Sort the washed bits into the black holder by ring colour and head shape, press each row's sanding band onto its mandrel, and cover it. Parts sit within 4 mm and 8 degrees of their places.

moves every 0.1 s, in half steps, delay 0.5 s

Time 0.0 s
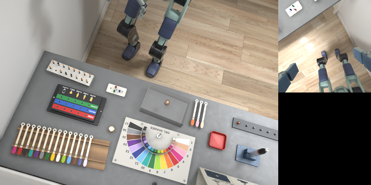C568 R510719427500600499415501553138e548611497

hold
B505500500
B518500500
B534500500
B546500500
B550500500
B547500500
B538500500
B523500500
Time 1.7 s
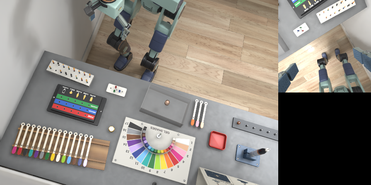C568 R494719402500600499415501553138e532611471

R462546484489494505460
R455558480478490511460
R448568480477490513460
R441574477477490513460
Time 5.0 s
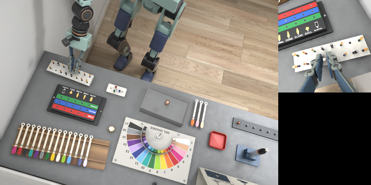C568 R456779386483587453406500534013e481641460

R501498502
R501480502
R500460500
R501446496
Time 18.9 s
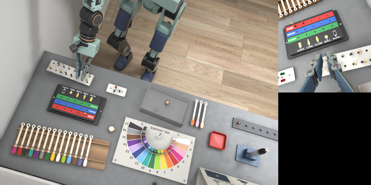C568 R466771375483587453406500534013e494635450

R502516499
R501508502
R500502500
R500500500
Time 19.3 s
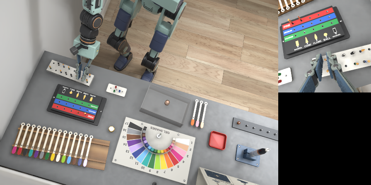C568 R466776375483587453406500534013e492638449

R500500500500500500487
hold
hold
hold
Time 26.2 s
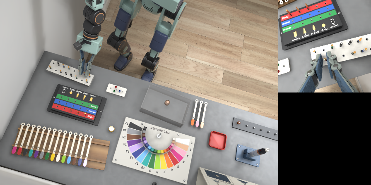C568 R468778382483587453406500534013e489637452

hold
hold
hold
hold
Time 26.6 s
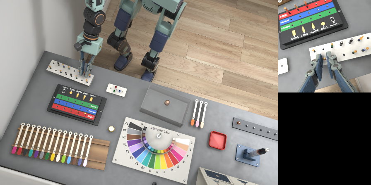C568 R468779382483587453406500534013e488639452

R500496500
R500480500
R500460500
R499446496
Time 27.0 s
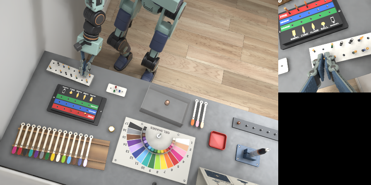C568 R468779382483587453406500534004e488639452

R494444487
R484452467
R475464443500498500500
R466480420500496500500
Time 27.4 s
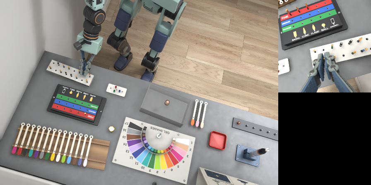C568 R468776382483587453406500534004e489637452

R461492407500496500500
R459500402498494501500
R457502402499494502500
R459506410499496502500
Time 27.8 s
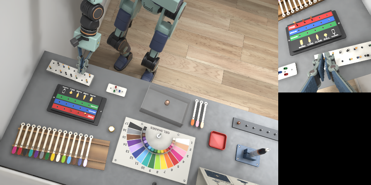C568 R467766379483587453406500534004e495631455

R465512414498496501500
R471520436498496501500
R481526457
R492524479
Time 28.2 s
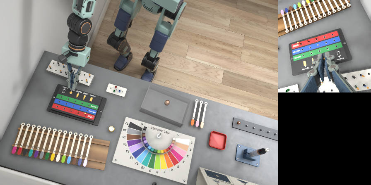C568 R458763357486587453404501530004e495637446

R498520494
R498512501
hold
hold
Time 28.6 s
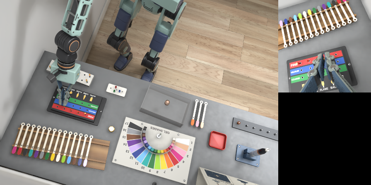C568 R451766341487587452404500526004e492649435

hold
hold
R502510499
R502518499
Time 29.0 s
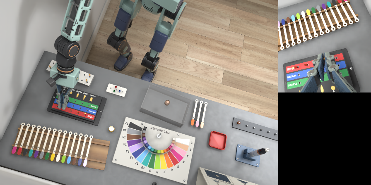C568 R450770339487587452404500527004e491653433

R499520498
R499514498
R500514500
R500516500
R500518500
R500514500500500500510
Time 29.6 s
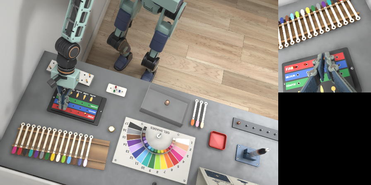C568 R450773339487587452404500527004e490654432

R500508500500500500507
hold
hold
R501496502
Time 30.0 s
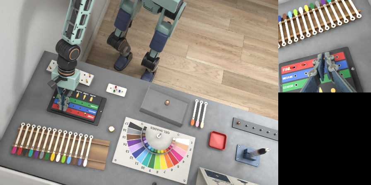C568 R450776339487587452404500527004e490657431

R501478502
R500460500
R501454502
R501462512
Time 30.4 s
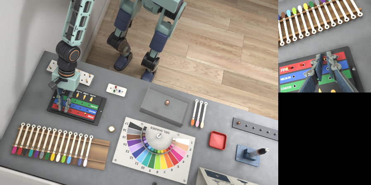C568 R450777339487587452404500527013e489658431

R503470541500502500500
R506480571500504500500
R506490594500506500500
R509502604502506499500
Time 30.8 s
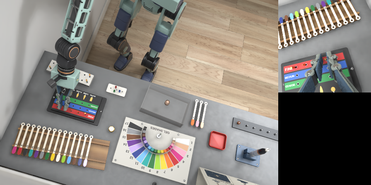C568 R450772339487587452404500527013e490655432

R510508605502506499500
R509510602500506500500
R508512585
R506516563501502498500
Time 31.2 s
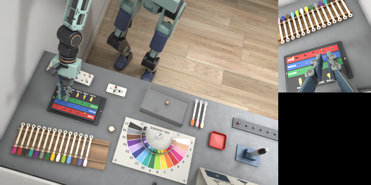C568 R451766350485586452404500529013e491646439

R504520534
R502518514
R501512504
hold
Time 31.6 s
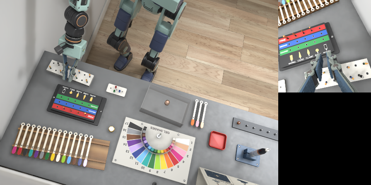C568 R453767373483586453406499533013e489638452

hold
hold
R499512498
R500524500
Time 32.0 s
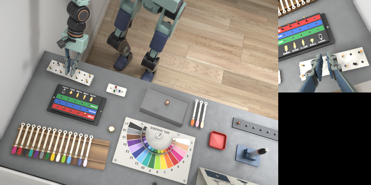C568 R454771380483587453406500534013e486637458

R500526500
R500518500
R500510500
hold
hold
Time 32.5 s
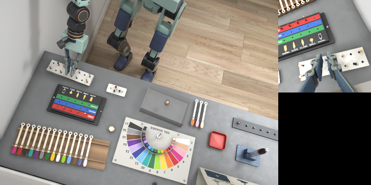C568 R453772379483587453406500534013e485638457

R500498500500500500487
hold
R500500500
hold
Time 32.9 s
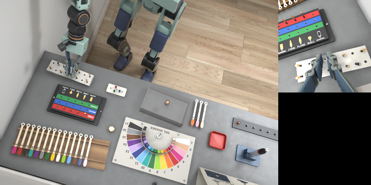C568 R453776379483587453406500534013e483641456

hold
hold
R500496500
R500478500
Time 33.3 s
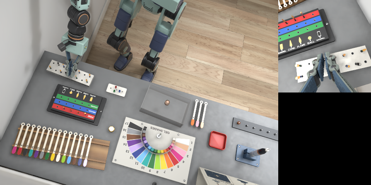C568 R453776379483587453406500534005e483641456

R500456500
R498444494
R495444483
R487454456500498500500
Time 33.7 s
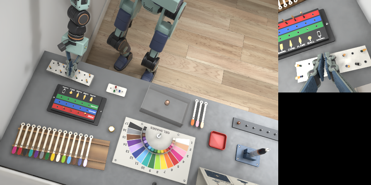C568 R453776379483587453406500534005e483641456

R478468431500496500500
R471484408500496500500
R470496396499494502500
R470504396499494502500
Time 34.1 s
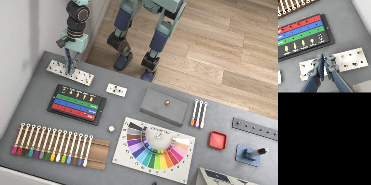C568 R453768379483587453406500534005e487636458

R472510404498494501500
R478520425
R485526448499498502500
R492526471
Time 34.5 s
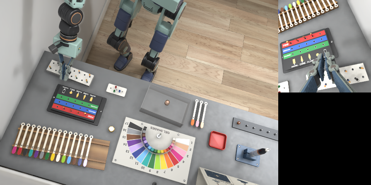C568 R450761368485587453405500532005e490637452

R495524491
R498514501
hold
hold
